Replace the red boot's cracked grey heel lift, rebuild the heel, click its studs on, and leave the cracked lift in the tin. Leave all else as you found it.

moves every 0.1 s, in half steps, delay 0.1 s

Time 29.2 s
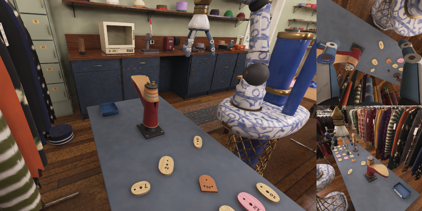C527 R540521432499600500545501411142t500418647i571541647m429541647e615465462

hold
B501497500
B502489500
B504479501
B505468501
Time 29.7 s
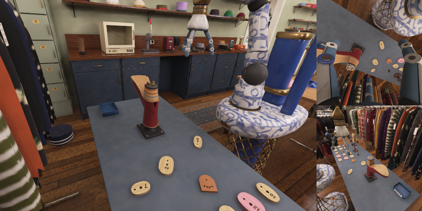C527 R538521436499600501545501411142t500418647i571541647m429541647e613465465

B507459501
B509452502
B510447502
B510444502
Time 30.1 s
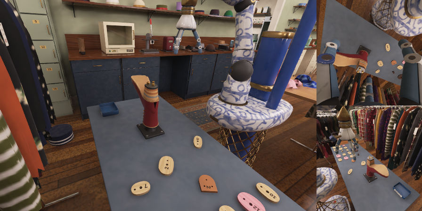C527 R525521452499600501545501411142t500418647i571541647m429541647e600465482

B510443502
B510444502
B510447501
B509452501
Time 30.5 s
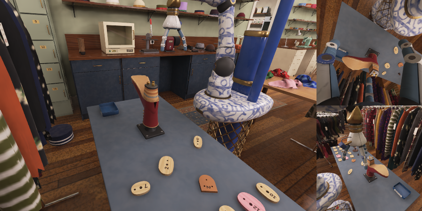C527 R510521471499600500546501411142t500418647i571541647m429541647e585465501

B507459501
B505468501
B504478501
B502489501
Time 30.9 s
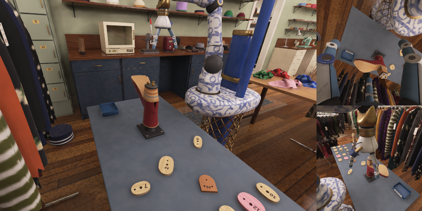C527 R501521483499600500546501411142t500418647i571541647m429541647e576465513

hold
hold
hold
hold
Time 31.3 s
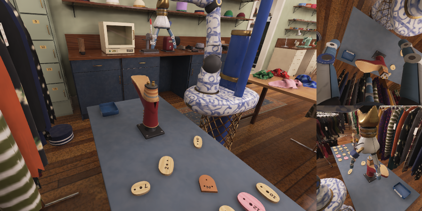C527 R501521483499600500546501411142t500418647i571541647m429541647e576465513

hold
hold
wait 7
R497504483t500503500i497499500m503498500
R496510468499500498500t500509500i493496500m507496500
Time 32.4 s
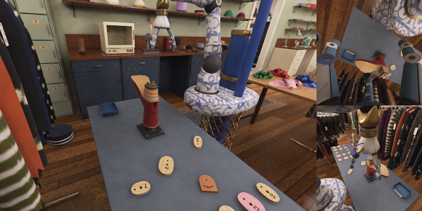C527 R501521482499600500546501411142t500419647i570540647m430540647e576465512

R493512458t500512500i490494500m510494500
R493512458t500510500i491494500m509495500
R494512457t500507500i491495500m509495500
R494512457t500506500i491495500m509495500
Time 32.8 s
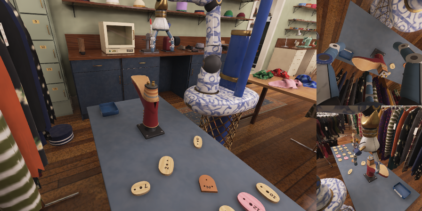C527 R499524472500600500546500411119t500432647i558534647m442534647e573463505

R494512457t500505500i491495500m509495500
R494512457t500506500i491495500m509495500
R493512458t500507500i491495500m509495500
R493512458t500508500i491495500m509495500
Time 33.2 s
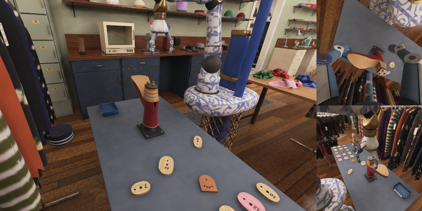C527 R498527463500600500546500411097t500440647i547527647m453527647e572461496

R494512457t500508499i490494499m510494499
R494512457t500508499i490494495m510494495
R494512457t500508500i490494491m510494491
R493510458499500503500t500508500i495497494m505497494
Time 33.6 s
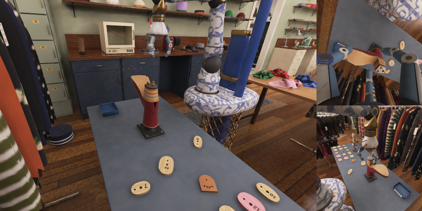C527 R497530454501600500546500411071t500450646i535520642m465520642e573461481

R492510457t500511495i497498495m503498495
R493512458t500512491
R493514456t500509499i489494495m511494495
R494512457t500499500i500500499m500500499
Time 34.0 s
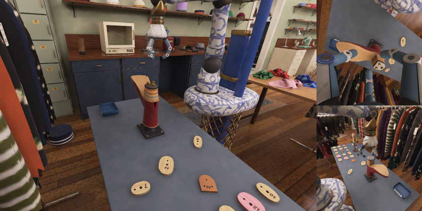C527 R495533445500600500546500411054t500463640i530517637m470517637e573463468

R494512460t500501497e497512449
R493512458t500508496i494497498m506497498
R494512457t500500498i502501501m498501501
R494512457t500499498
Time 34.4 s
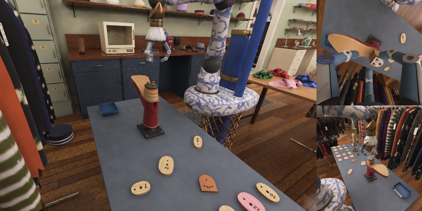C527 R494536435500600500546500411046t500467639i526515636m474515636e572465458

R494512457
R494512457
R493512458
R493512458
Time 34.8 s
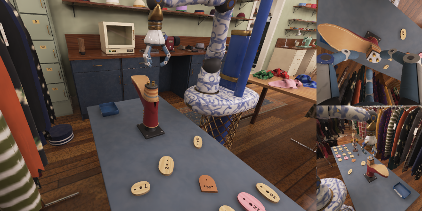C527 R492539426500600500546500411055t500464637i531518637m469518637e570468451

R494514457
R495512459
R495512462e494518469
R494510464
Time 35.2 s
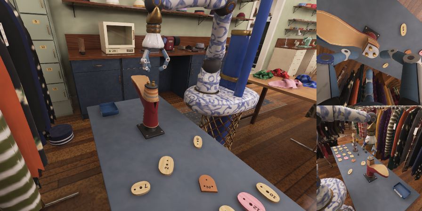C527 R491541417500600500546500411055t500464637i531518637m469518637e568472444

R497506479
hold
hold
R500500500
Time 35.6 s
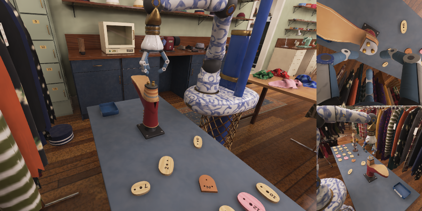C527 R490542415500600500546500411055t500464637i531518637m469518637e567473442

Rt500502499i498499497m502499497
R495508503t500509496i493496495m507496495
R490518506t500512496i490494496m510494496
R487524505t500509497i491495498m509495498
R487524505i491495499m509495499
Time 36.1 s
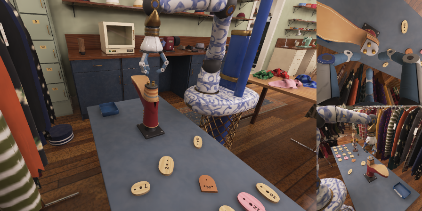C527 R489545415500600500546500411037t500474633i523513633m477513633e566474441

R490524506i495497500m505497500
R491526505t500502500i495497500m505497500
R495526503i499500500m501500500
R497526502t500507497i493496495m507496495
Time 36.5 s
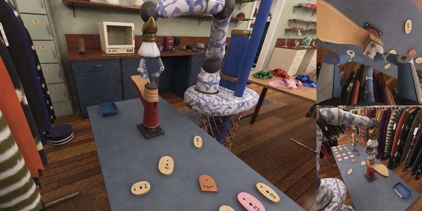C527 R487551416501600500546500411025t500477633i516509633m484509633e564476440

R498528501t500502500i499499500m501499500
R500530500t500501499i498499499m502499499e502508487
R500526500t500506497i491495495m509495495
R500518500501500502500t500501501i501501501m499501501
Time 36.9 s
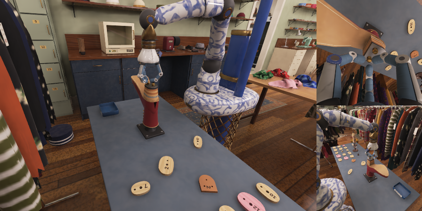C527 R487557416501600500546500411018t500481631i513508631m487508631e564477438

R500510500t500502500i499499499m501499499
Rt500498503i505503504m494503504
hold
R500500500i505502503m497502502
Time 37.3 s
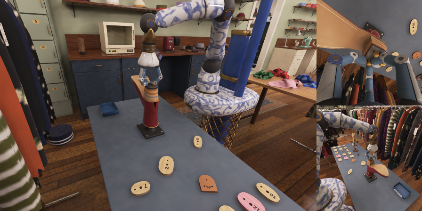C527 R487559417500600500546500411015t500483631i512507631m487507631e564477437

Ri504502503
R500504500i504502502m498501501
R500508500i504502503
Rt500498502m498501502
Ri505502503
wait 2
R500500500t500504501i498499502m503498501
R500492500i497498501
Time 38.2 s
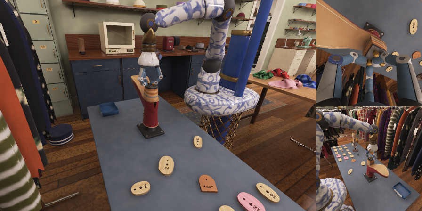C527 R487559417500600500546500411018t500483632i514509632m486509632e564477437

Rt500505500m504497500
R502496499t500505500i495497500m505497500
Rt500500499m505497500
R500498500t500503497i495497496m505498496
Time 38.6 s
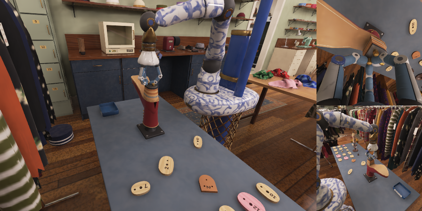C527 R487558417500600500546500411010t500487634i511507634m489506634e564477438

R500492500t500510491i488493488m512493488
R501486502t500516488i481489481m519489481
R501482502t500516487i481489481m519489481
R501478502
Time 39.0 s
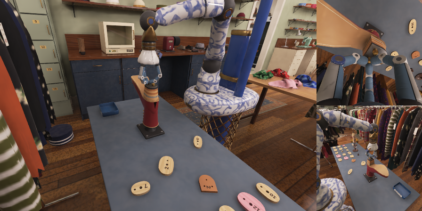C527 R487556416500600500546500411007t500488632i510506632m490505632e564476439

R500470500t500515489i482489484m518490484
R501464502t500511492i486491488m514492488
R514470513
R531486526e525480525
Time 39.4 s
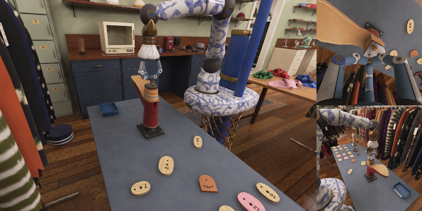C527 R487549417500600500546500411007t500488632i510506632m491505632e566474442

R551508545e542470543
R566528560t500512491i486491487m514491487e548462565
R572546563499500498500e540462571
R567562559t500514490i484489485m516490485e529472564
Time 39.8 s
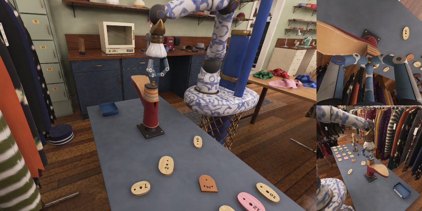C527 R499553427499600500546500411007t500488632i510506632m491505632e575466454

R554584548t500515488i482488483m518489483
R541600537t500516488i481488482m519489482
R530610525
R521612518e478524441
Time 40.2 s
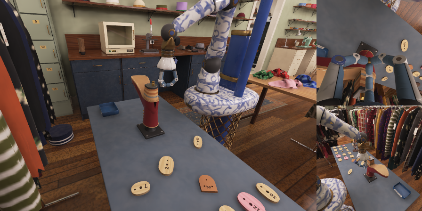C527 R510572436500600499546499411007t500488632i510506632m491505632e575466456

R515614514e467534429
R510616510
R507618508
R503616505
